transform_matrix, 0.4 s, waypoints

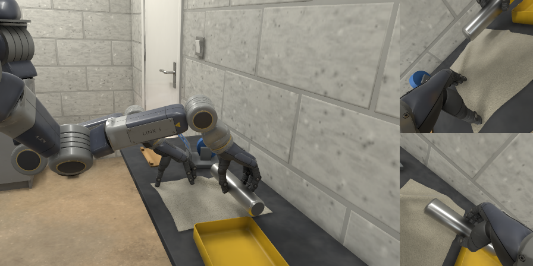R 610 -107 94, 0 0 -100, 100 5 0, 35, tips 15 20 124, 20 70 125, 4 71 125, -13 72 121, -28 70 109. L 512 105 15, 2 -1 -100, -99 13 -2, 95, tips 19 8 124, 21 -101 126, 5 -103 125, -13 -103 122, -28 -102 103. Base. Camera 257 -754 483, 34 88 -32, 94 -34 5
right matrix: -0.053 0.999 -0.004 0.610 0.999 0.053 -0.004 -0.107 -0.003 -0.004 -1.000 0.094; gripper: 0.035; thumb: 0.015 0.020 0.124; index: 0.020 0.070 0.125; middle: 0.004 0.071 0.125; ring: -0.013 0.072 0.121; little: -0.028 0.070 0.109
left matrix: -0.127 -0.992 0.016 0.512 -0.992 0.127 -0.010 0.105 0.008 -0.017 -1.000 0.015; gripper: 0.095; thumb: 0.019 0.008 0.124; index: 0.021 -0.101 0.126; middle: 0.005 -0.103 0.125; ring: -0.013 -0.103 0.122; little: -0.028 -0.102 0.103
base: 0.000 0.000 0.000

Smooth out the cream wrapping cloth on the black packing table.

right matrix: -0.062 0.998 -0.005 0.610 0.998 0.062 0.002 -0.107 0.003 -0.005 -1.000 0.096; gripper: 0.021; thumb: 0.014 0.047 0.117; index: 0.020 0.055 0.122; middle: 0.004 0.064 0.123; ring: -0.012 0.071 0.121; little: -0.028 0.068 0.109
left matrix: -0.130 -0.991 0.013 0.511 -0.991 0.130 0.000 0.112 -0.001 -0.013 -1.000 0.009; gripper: 0.094; thumb: 0.007 0.008 0.123; index: 0.021 -0.107 0.123; middle: 0.003 -0.101 0.125; little: -0.028 -0.103 0.103
